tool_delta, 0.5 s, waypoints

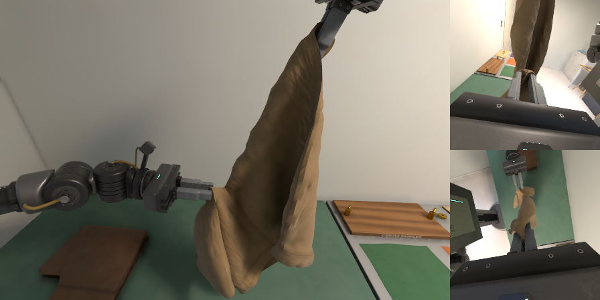R 138 24 352, -35 94 2, 6 0 100, 3. L -39 294 351, 99 9 -6, -6 0 -100, 17. Base. Head 6 29. Camera 685, 0 48 88, 100 0 0

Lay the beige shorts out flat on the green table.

R500500500500500500499 L500500500500500500519 B500500500 E500500
